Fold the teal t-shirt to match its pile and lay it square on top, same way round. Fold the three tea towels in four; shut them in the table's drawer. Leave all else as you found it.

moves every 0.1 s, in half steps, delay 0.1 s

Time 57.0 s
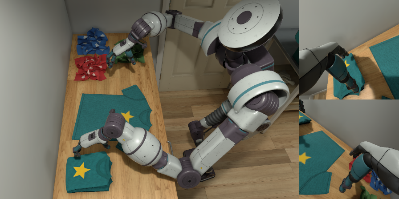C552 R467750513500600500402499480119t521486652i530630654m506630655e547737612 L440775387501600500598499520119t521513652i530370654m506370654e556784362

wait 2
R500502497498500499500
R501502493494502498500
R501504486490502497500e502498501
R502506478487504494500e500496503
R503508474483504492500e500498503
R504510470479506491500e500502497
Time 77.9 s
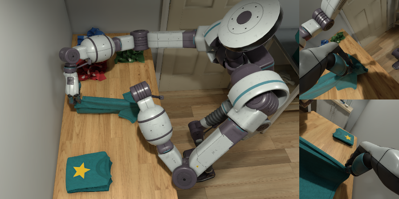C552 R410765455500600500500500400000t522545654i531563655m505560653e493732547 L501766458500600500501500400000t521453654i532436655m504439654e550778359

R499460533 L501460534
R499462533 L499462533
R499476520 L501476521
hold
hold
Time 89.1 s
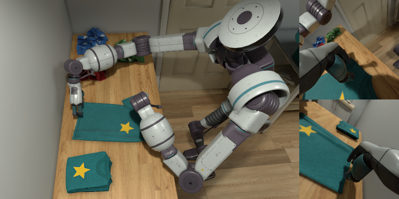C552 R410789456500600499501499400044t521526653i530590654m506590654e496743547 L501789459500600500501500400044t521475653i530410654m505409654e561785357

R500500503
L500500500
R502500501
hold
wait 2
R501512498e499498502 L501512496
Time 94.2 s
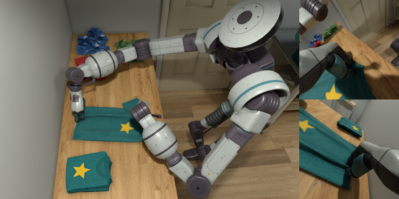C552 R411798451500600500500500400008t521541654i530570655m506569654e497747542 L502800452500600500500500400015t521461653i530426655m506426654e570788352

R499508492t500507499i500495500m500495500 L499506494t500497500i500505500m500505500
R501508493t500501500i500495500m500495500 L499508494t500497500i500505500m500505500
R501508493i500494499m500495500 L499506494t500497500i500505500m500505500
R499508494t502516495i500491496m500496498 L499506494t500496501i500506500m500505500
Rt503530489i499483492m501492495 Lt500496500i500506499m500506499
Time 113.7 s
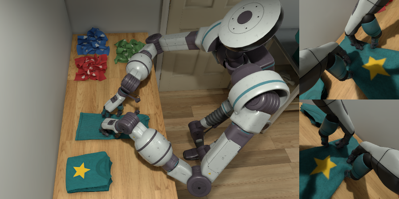C552 R458798451499600500411499455028t521534654i530582655m506583654e518760572 L458799423500600500592500460028t521467653i530417655m506419654e570789354

Rt500505499i500494499m500495500 Lt500496500i500505500m500506500
Rt500505499i500493499m500495500 Li500505500
Rt500505500i500494500m500495500 Lt500496500i500506500m500506500
R499508502m500495500 Lt500495500i500506500m500506500
Rt500504500i500494500m500495500 Lt500495500i500506500m500506500
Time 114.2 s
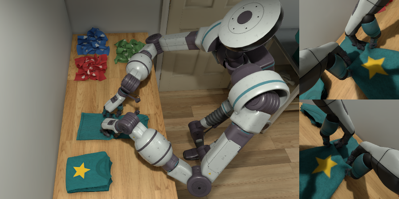C552 R458798451499600499411499455015t522540653i530575655m506576654e518760572 L458799423500600500592500460017t521462653i530424655m506426655e570789354

Rt500505500i500493499m500495500 Lt500495500i500507500m500506500
Rt500506500i500493499m500495500 Lt500494499i500507499m500507499
Ri500493500m500495500 Lt500494500i500508499m500507499
Rt500507500i500497500m500494500 Lt500494500i500508499m500507499
Rt500503499i500499499m500494499 Lt500499499
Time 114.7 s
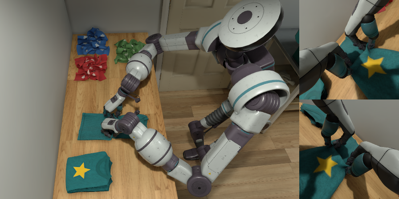C552 R458798451500600499411499455005t522544654i530569656m506570655e518760572 L458799423499600500592501460004t521457654i530432655m506434655e570789354

Rt500505498i500494498m500498499 Lt501490497i499507497m500504498
Rt501518494i499485495m501494497 Lt502476492i498516494m501509495
Rt502531489i498476492m501490495 Lt504464486i498522490m501513493
Rt504539483i498472488m501487494 Lt505461483i499525488m501514492
Lm501514493
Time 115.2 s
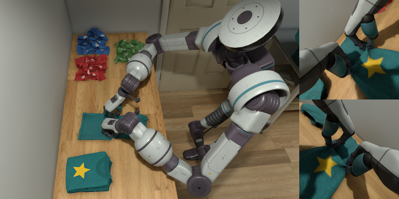C552 R458798451500600499411499455001t522545654i529566656m506567655e518760572 L458799423500600500592501460000t521456654i530435655m506436655e570789354

Rt505539482i501472487m501488494
hold
R500510503
hold
hold
Ri498473487
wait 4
R499508502 L500510497
hold
R499510502 L500508497
hold
hold
hold
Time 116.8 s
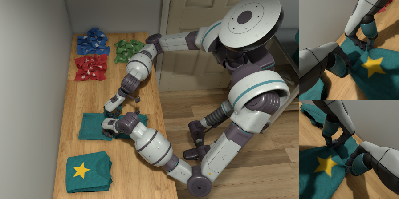C552 R458798451500600500411499455000t522546654i530566656m506566655e518760572 L458799423499600500592501460000t521455654i529435655m504439654e570789354

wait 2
R500500503 L498500499
R500490503501502498500 L498490499
R499482502 L498482499
R499476502 L500476497
R499474502 L500474497498500499500i499525488
R500472500 L500472497
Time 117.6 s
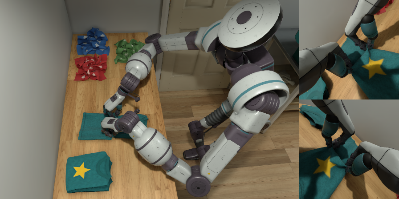C552 R458795451500600500410500456000t522546654i530566656m506566655e517759572 L458796423500600500592500460000t521455653i529435655m505440654e569788354

R498462499 L498462499
R498448499 L501450498t504463484
R500440497 L501440498
R501440498501500498500e477472494 L503440497
R501440498 L501442496
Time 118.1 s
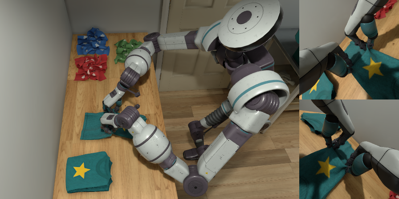C552 R458786451500600500410500456000t522546654i530566656m506566655e515756571 L458787422500600500592500460000t522454653i532436655m505440654e564785353

R501442498 L500440497
R500442497 L500440497
R500440497 L500440497
R500440497 L501442496
R500440497 L501440496
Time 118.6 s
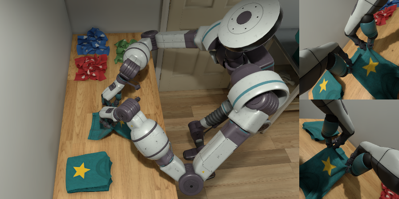C552 R458770450501600500410500456000t522546654i530566656m506566655e509750569 L458772422500600500592500460000t522454654i532435655m505440654e557779353

R500442497e479470491 L501440496
R500440497 L501440498
R501440498 L501440498
R501440498 L500440497
R500440497 L500440497
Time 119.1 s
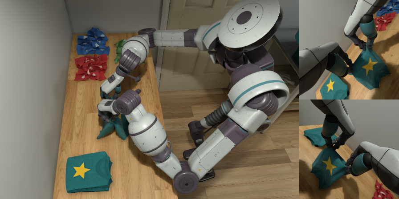C552 R458755449501600500410501456000t522546654i530566656m506566655e504743566 L459756421500600500592500460000t522454654i532435655m505440654e549772353

R500440497 L500442497
R500442497 L503442497e474454484
R501444498 L503444497e478444470
R501464498 L501462496e486458473
Le494484488
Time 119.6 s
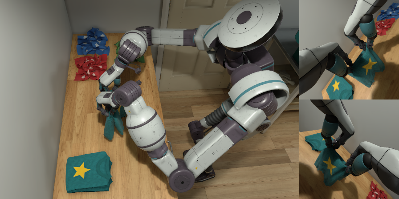C552 R458739449501600500410501456000t522546654i530566656m506566655e500736562 L459740420500600500592500460000t522454654i532435655m505440654e542762350

hold
hold
hold
hold
hold
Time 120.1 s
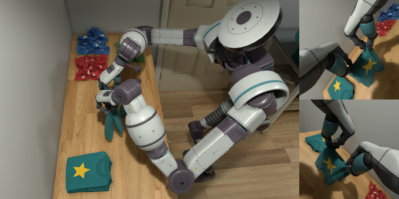C552 R458737449501600500410501456000t522546654i530566656m506566655e499736561 L459738420500600500592500460000t522454654i532435655m505440654e541759349

L500500500
hold
hold
hold
hold
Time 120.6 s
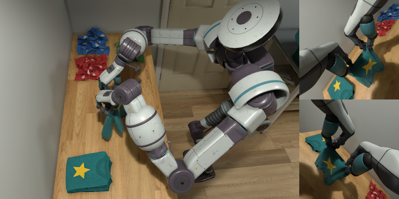C552 R458737449501600500410501456000t522546654i530566656m506566655e499736561 L459738420500600500592500460000t522454654i532435655m505440654e541759349

hold
hold
hold
hold
hold
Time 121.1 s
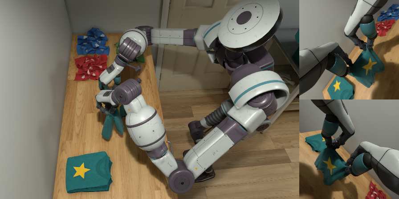C552 R458737449501600500410501456000t522546654i530566656m506566655e499736561 L459738420500600500592500460000t522454654i532435655m505440654e541759349

hold
hold
hold
hold
hold
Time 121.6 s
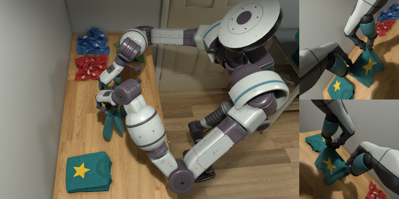C552 R458737449501600500410501456000t522546654i530566656m506566655e499736561 L459738420500600500592500460000t522454654i532435655m505440654e541759349

hold
hold
hold
hold
hold
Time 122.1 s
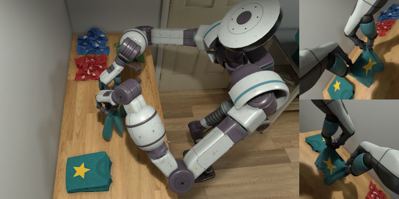C552 R458737449501600500410501456000t522546654i530566656m506566655e499736561 L459738420500600500592500460000t522454654i532435655m505440654e541759349

hold
R502496478500498500500 L505498478500498500500
R507494457500496500500e482494465 L512496456500496500500
R511494442500494500500e479494452 L515494440500496500500
R512494440e479494452 L516494439500496500500e533484447
R510494443500496500500 L515492443500496500500e536470436
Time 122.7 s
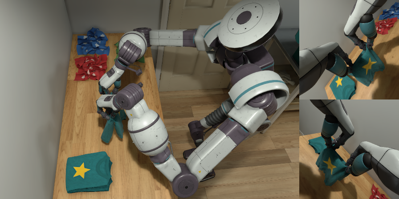C552 R460736440501600500412501453000t522546654i530566656m506566655e496735556 L461737412500600500593500462000t522454654i532435655m505440654e545760345

R510494446500494500500 L515492446500494500500e536474442
R510494446499494502500 L515492446
R511496445499496502500 L515496446500496500500
R510496443500496500500 L515494443500496500500
R510494443500494500500 L515494443500494500500
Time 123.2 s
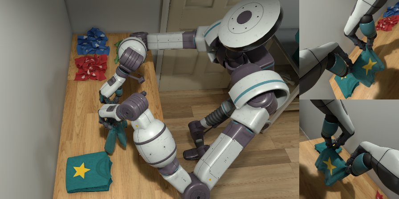C552 R462735426500600500413500450000t522546654i530566656m506566655e492734543 L465736398500600500594500466000t522454654i532435655m505440654e553755332

R508494445500494500500 L515494443500494500500
R510494446499494502500 L515494446
R510494446 L514492444500496500500
R511494445500496500500 L514494444500494500500
R510494443500494500500 L515494446500494500500
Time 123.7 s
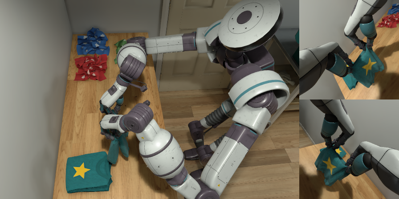C552 R465733412500600500416500446000t522546654i530566656m506566655e489733530 L468734383500600500595500470000t522454654i532435655m505440654e562754324

R510494443e491486454 L515496443498496499500
R508494445499494502500 L514494444498496499500
R511494448 L514494447500496500500
R508500458500496500500 L511496458500496500500
R507502469 L508502468
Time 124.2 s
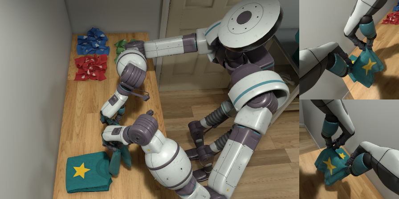C552 R468732398500600500418500443000t522546654i530566656m506566655e487730517 L472733370500600500597500474000t522454654i532435655m505440654e570752318

R503502477 L506504477
R503504480 L505504478
R505504478 L504502475
R506504477 L506504477
R503502484 L504504485
